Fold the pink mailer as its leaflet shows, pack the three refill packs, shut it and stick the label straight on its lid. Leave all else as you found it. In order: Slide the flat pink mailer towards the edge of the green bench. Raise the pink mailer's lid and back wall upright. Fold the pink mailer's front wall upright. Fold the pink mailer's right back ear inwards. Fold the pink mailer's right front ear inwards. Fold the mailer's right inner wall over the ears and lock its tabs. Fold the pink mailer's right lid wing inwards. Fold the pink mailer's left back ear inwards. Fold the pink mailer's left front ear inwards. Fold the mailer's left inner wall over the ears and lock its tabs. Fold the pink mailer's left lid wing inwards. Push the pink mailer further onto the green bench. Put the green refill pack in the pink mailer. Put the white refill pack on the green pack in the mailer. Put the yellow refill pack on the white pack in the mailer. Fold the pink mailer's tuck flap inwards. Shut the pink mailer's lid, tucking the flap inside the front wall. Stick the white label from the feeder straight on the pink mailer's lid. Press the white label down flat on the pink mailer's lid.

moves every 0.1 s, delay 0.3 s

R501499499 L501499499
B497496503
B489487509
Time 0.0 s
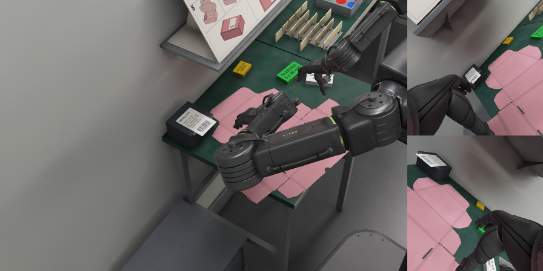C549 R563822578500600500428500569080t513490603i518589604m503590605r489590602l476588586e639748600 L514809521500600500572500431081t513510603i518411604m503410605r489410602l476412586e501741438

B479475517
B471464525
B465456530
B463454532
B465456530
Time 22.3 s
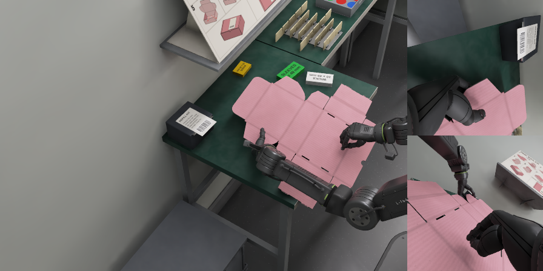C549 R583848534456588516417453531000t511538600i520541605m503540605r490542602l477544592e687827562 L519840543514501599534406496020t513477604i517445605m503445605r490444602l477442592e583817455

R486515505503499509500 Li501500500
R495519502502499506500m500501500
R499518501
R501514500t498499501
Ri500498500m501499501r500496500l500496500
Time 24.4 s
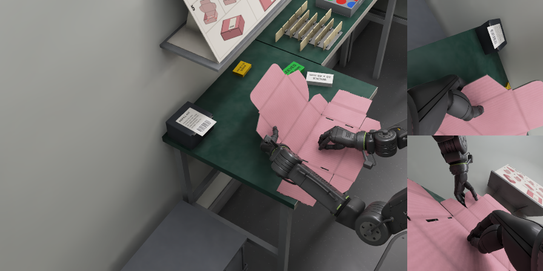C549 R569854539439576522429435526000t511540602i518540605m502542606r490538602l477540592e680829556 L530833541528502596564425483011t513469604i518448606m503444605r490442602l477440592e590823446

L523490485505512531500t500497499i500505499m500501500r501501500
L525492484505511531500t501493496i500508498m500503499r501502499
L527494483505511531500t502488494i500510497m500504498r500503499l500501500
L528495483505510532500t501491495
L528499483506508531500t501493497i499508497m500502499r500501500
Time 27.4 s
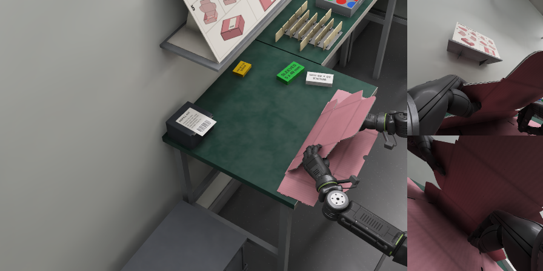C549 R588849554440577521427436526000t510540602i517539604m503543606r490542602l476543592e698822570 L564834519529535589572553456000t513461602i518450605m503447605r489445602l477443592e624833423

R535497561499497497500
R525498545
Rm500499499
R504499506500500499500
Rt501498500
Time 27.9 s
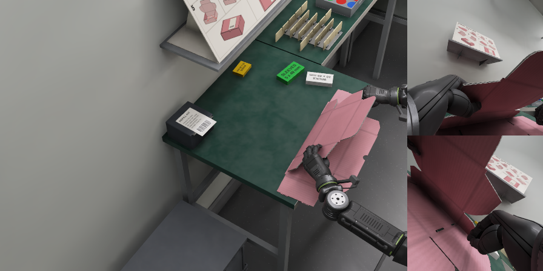C549 R604848578443580517423440524000t511539602i519541605m503543606r490542602l476544592e714806584 L564834519529535589572553456000t513461602i518450605m503447605r489445602l477443592e624833423

hold
hold
Rt500499501i500500501
R500500499t500499501e504509491
Re509519480
Re512527470
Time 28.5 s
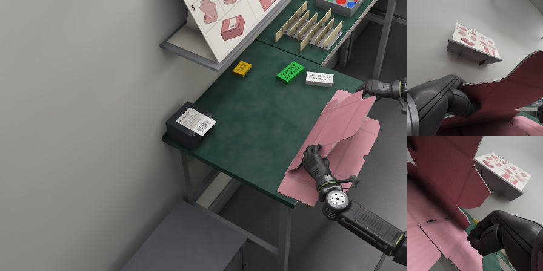C549 R605848582444581517423441524000t511538601i519541605m503543605r490542602l476544592e717802586 L564834519529535589573553456000t513461602i518450605m503447605r489445602l477443592e624833423

Re512530465
Ri501501500e510529463
Re507528463
Re504525464
Rt500499500e502523465
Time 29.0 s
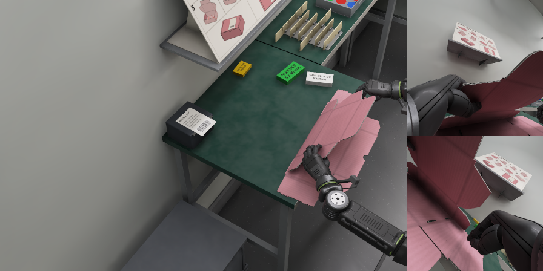C549 R605848581444581516422441524000t510538602i519540605m503543605r490542602l476544592e721809578 L564834519529535589572553456000t513461602i518450605m503447605r489445602l477443592e624833423

Lt500493497i499506498r501503499l500501500
R501500500e500510483
Re500505492
Rt500499500
hold
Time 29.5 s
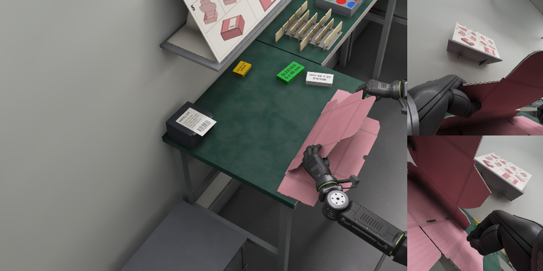C549 R605848581444581516423441524000t510538602i519539605m503543605r490542602l476544592e722819564 L564834519529535589572553456000t513461602i518450605m503447605r490445602l477443592e624833423

R500499499
R498496502500499498500t500498501i501503501r500501500l500501500
R488483511497491491500t500489502i502511503m499509502r499510502l498509502
R481470524494484481500t500473503i502526504m499521502r499523502l499520502e470432594
R478465532492479474500t500466502i501535502m500530501r500530500l500528500e458413601
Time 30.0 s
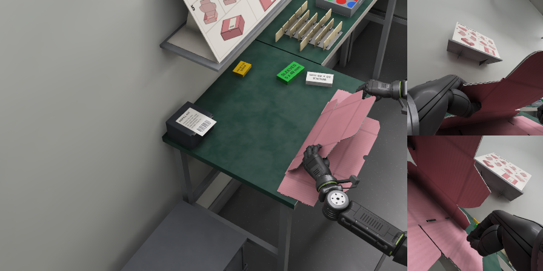C549 R606848582444581517423441524000t510537601i519539605m503543605r490542602l476544592e722820562 L564834519529535589572553456000t513461602i518450605m503447605r490445602l477444592e624833423

R482467533491478471500t501474500i500528499m501522499l501523497e454417578
R486473524493477472500i499518498m501515498r501512498e454439549
R488479513495475474500i498510497r500506499l501507498
R481487493500471478500t501499500r500503499
R471494475504468483500i499503498
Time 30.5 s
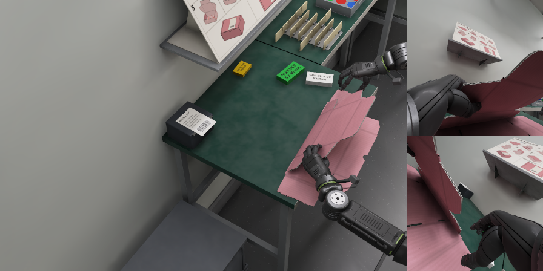C549 R598838591468595498405468507055t511504604i521571608m503572607r489573603l476572593e710798591 L564834519529535589573553456000t513461602i518450605m503447605r490445602l477444592e624833423

R461499460508466487500i499500499
R455502451510466489500t501501501
R456504450510468492500
R461504454508471494500
R468505458505474497500
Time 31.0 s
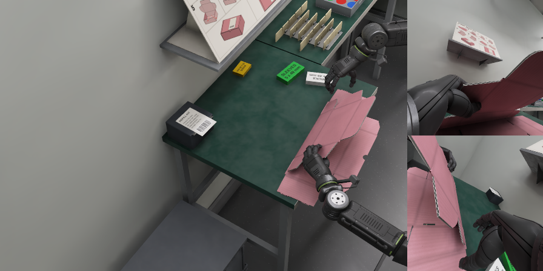C549 R588835584498600495407497464063t512501604i518577606m503577606r489577602l476577591e687790598 L564834519529535589573553456000t513461602i518450605m503447605r490445602l477444592e624833423

R475505461502476499500
R483506466500480500500 Lt501493497i500505499l500501500
R490505472500483501500
R497505479500489501500
R501506485
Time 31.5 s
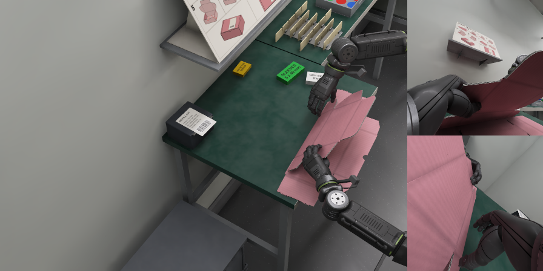C549 R573837566505600505429507430062t513502605i518577606m503577606r489577602l476578591e661792590 L564834519529535589573553456000t513461602i518450605m503447605r490445602l477444592e624833423

R504507489 L501500500500500501500
R505507491e502501500 L502501500500499502500
R506507493 L504502499501498504500
R507507495 L507504498502497506500
R507508496t500499500i500501500 L508506497502498506500
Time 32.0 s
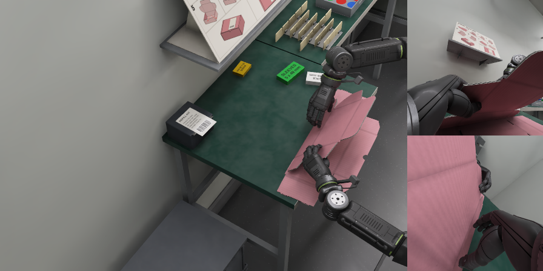C549 R572840559504600505439507421062t513502605i518577606m503577606r489577602l476578591e656793586 L564834519529535589572553456000t513461603i518450605m503447605r490445602l477444592e624833423

R506508497t501510500i500496500m501497499 L509507497502498506500t501492497r499502499l500501500e511501501
R506509497t502521499i500490500m501494499 L508508497502499506500e507500499
R505510497t502527497i500486500m500492499 L508509497501499505500e506500498
R506511498t500491500i501502500m500502501 L508510496501499505500m500502499e506500499
R505511498i502508500m500505501 L508510497501499504500l500502500e506500499
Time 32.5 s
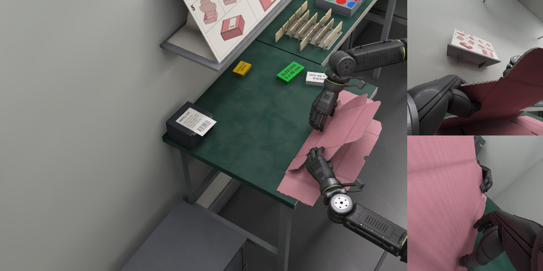C549 R574843556504600505438506422056t513507605i517575606m503575605r489577602l476578591e657794586 L567836518523535591569560460000t513462603i518451605m503447605r490446602l477445592e630833424

R506512498t499481500i502511499 L507510497501499504500e505500499
R505514497i503511499 L507511497501500504500e504500499
R505514497i503511499
Ri504509500 L503507499
Ri504509500 Lt501494498i499507498r501504499l500504499
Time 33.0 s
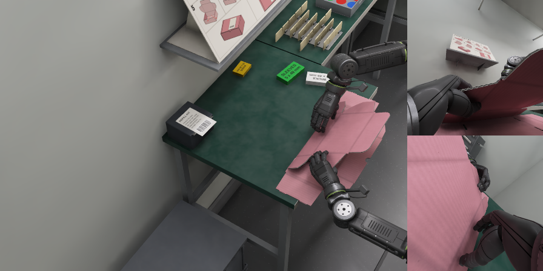C549 R575845556503600504438505422057t513504605i515572605m503576606r489577602l476578591e659796586 L569839517519534592565566462000t513461603i518450605m503446605r489444602l477444592e632833424

Ri505508500
Ri506508500
hold
Ri507508500 Ll499503499
Ri507508500 L501503501
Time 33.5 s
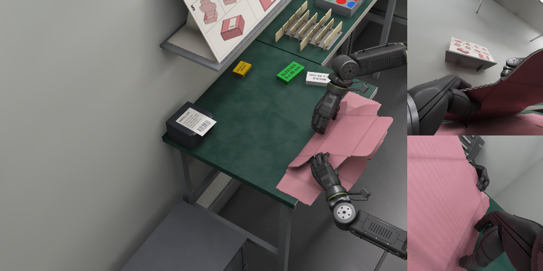C549 R576847556502600504438504422061t513503604i514576605m503576606r489577602l476578591e660796586 L570841516519533592563568463001t513461603i518450605m503446605r490443602l477443592e633833424

Ri508508500
hold
Ri508508499 Lt502493497r500503499l499502500
R503510496i509508499 L501505501e498500497
R503513496 L501506500e497499496
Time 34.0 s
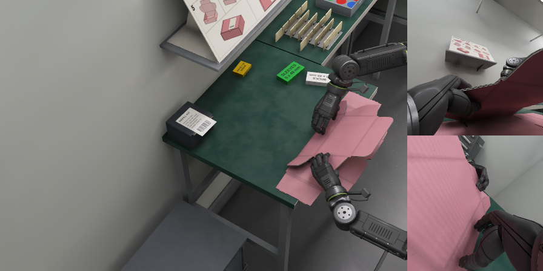C549 R576847556502600504437504422061t513503604i516576606m503576606r489577602l476578591e660797586 L570841516519534592563568463000t513461603i518450605m503446604r490444602l477443592e633833424

R503515496i509508499 L502508500e496499495
R503516496i510509499 L501508500e497499495
R503518496 L501509500e498499497
R503518496 L501509501e499500498
R503519496 L501508501
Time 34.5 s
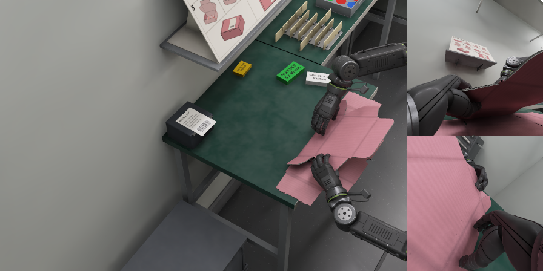C549 R576847556501600503437503422061t513503604i517576605m503576606r489577602l476578591e660797586 L571842516519533592563568463000t513461603i518450605m503446604r490443602l477442592e633833423

L500507501
hold
Ri509510499
R503518497 L499506502
Ri509511499
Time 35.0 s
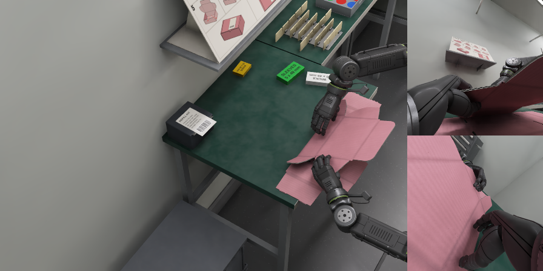C549 R576848556500600502437502422060t513503604i518575605m503576606r489577602l476578591e660797586 L571843515518533593563569463001t513461603i518450605m503445605r490442602l478440592e633833422

hold
L499505502
hold
Ri508511499
hold
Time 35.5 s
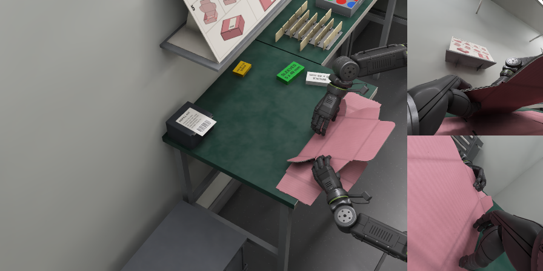C549 R576848556500600502437502422061t513503604i518575605m503576606r489577602l476578591e660798586 L571843515518533593563569463001t513461603i518450605m503445605r490442602l478441592e633833422

Ri508512499
Ri507512499
hold
Li500505498r499503499l497503500
hold
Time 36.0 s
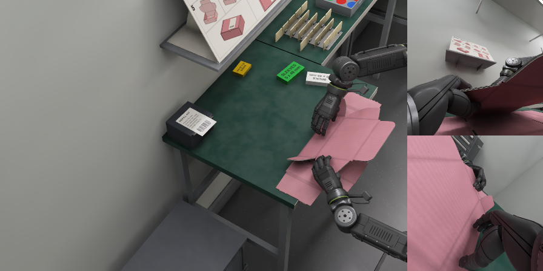C549 R576848556500600502437502422061t513503604i519576605m503576606r489577602l476578591e660798586 L571843515518533592563568463001t513461603i518450605m503446605r490442602l478441592e633833422

hold
Ri506512498
hold
Ri506513498
hold
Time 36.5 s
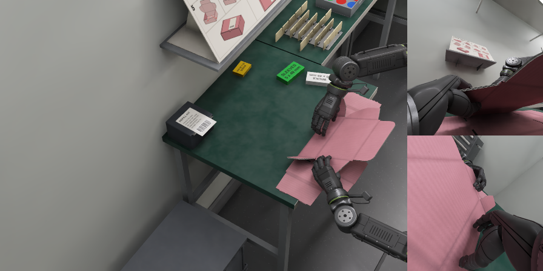C549 R576848556501600502437502422061t513503604i518576606m503576606r489577602l476578591e660798586 L571844515518533592563568463000t513461603i518451605m503446604r489442601l477441592e633833422

hold
Lt503492497l498504500
Ri505513498
hold
hold
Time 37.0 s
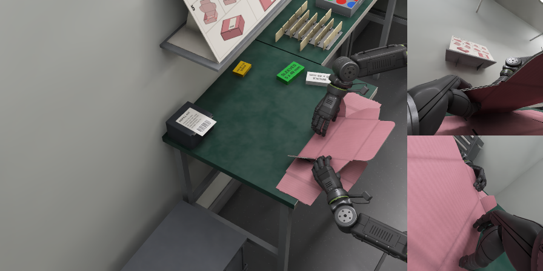C549 R576849556501600502437502422061t513503604i519576606m503576606r489577602l476578591e660798586 L571844515518534592563568463000t513462603i518451605m503446604r489443601l477442592e633833422

hold
R505508492503501496500t500506501i501501500m500495500r500495500l500495501 L498498502499502498500
R507501489503502496500t500506501i500498500 L497494502499504497500
R508494488503504497500t500505500i500497500m500495500r500495500l500495500 L496490503498506496500t502491496i499504499m500501500l498504500
R506488491503504498500i502496500m500495500r500495500l500499499 L496487503498506496500l499503500
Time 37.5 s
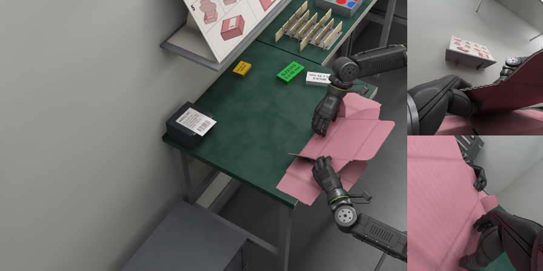C549 R576849556501600503438503422061t513503604i518576606m503576606r489577602l476577591e660798586 L571844515519534592563568462000t513462603i518451605m503447604r489443601l477443592e633833422

R505484495502505499500t500502500i501496500m500495500r500495500l500501499 L496486503498506496500t502490496l500503500
R503483500501504499500t500504500i501496500m500495500r500495500l499502498 L496486503498505495500l500504499
R500483510t500504500i500495500m500495500r500495500 L493485505498504494500r501501500
R499483519t500504500i500496500m500494500r500495500 L491485506498503493500i500506498m500502499r501499501
R499483528499503500500t500504500i500495500m500494500r500495500l500498499 L490487506498502493500r500499501
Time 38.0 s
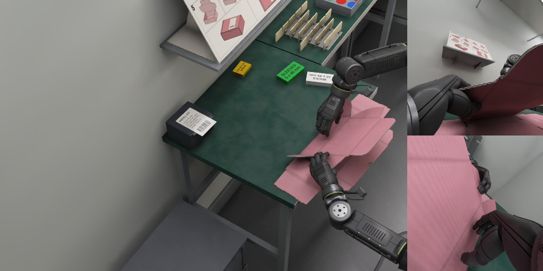C549 R578845552504600505433506426047t513509605i517570606m504568606r489568602l478568593e662797587 L569839516527535590563564456000t513462603i518451605m503447604r489444601l476445592e626832418

R501482533498507500500t500504500i500495500m500494500r500495500l500494500 L493491505498501493500l500501500
R504477539497516499500t500505500i500494500m500494500r500495500l500494500 L496495503t501491496i499507498r500501500
R509474544495525498500t500505500i500494500m500494500r500495500l500494500 L499498501499500498500
R514473547493532498500t500505500i500494500m500494500r500495500l500494500
R521476547493534499500t500505500i500494500m500494500r500495500l500494500 L501499500
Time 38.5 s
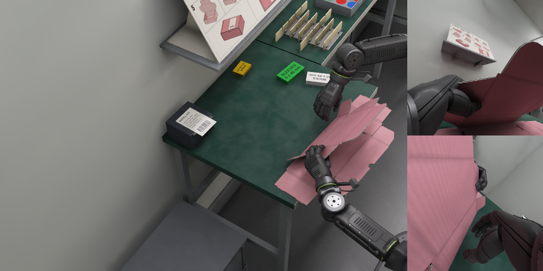C549 R578838561505600504430506429034t513515605i517564606m504560606r490561602l477567591e663793590 L566834519534535588567557452000t514461603i518450605m503448604r489444602l476447591e617830416

R532484545494531501500t500505500i500494500m500494500r500495500l500495500e549488517 L499498501498501496500
R542492542495526504500t500505500i500494500m500494500r500495500l500495500 L496496503497501493500
R552497537497522507500t500505500i500494500m500494500r500495500l500495500 L491492506496502489500
R556499529498520508500t500506500i500494500m500494500r500495500l500495500 L487489509496502488500e465487494
R553499511500516508500t500506500i500494500m500495500r500495500l500495500 L484488511495502485500e458483496
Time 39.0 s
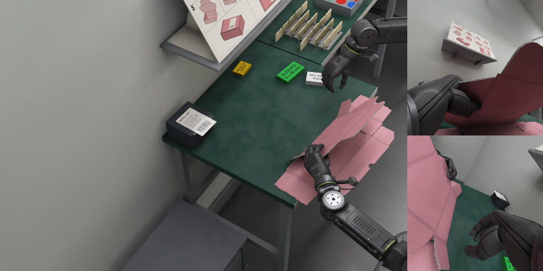C549 R586828581505600492405502468016t513523605i517553606m504550606r490553602l477557591e677788597 L566834519536535587569553450000t513461603i517451605m503448604r490445602l476446592e615829415

R545498490502512507500t500506499i500493499m500497499r500495500l500495500 L481488513494501482500t500491496m500501501r500501500l501501500
R541495468505506506500t500506499r500495500l500495500 L478489514493500480500
R537493455507502505500t500505500l501495500 L476490515492499478500
R524495452506498504500t500504500l501495500 L477493513492499479500
R506499455504494503500t500502500 L479495512493498481500
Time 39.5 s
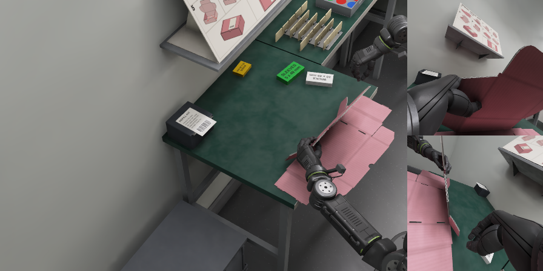C549 R607827588491599492401490493000t513531604i517544605m504542605r489545602l476549592e706782600 L560829524545532583577534445000t513461603i517450606m503448604r490445602l477447592e601823413

R485505455501491501500t501511496i500493498m500497499l500498500 L482497510495498484500
R471510452500489500500t502516493i499490497m500495498 L485498510495497486500
R462513451500488500500t502519491i499488495 L489498507496498487500
R459516453500488500500t501509496i499493497m500498499 L493499504496498489500t500491496i500509497r500501500
R455521460501487499500t501501500i499497499m501500500e440531489 L497499501498499493500
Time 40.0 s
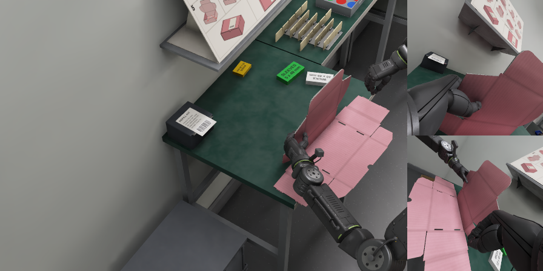C549 R613826571486599498402486488000t513535605i518543605m504542605r489542602l477544592e713781598 L552826529552527581583507444000t513461603i517450606m503448605r490446602l477447592e585814416

R450526467501486498500i499498499m501500500
R446531476501486498500t500502499
R447534482501486498500m500499500
R457534488501487498500
R469532493501488499500t500503499
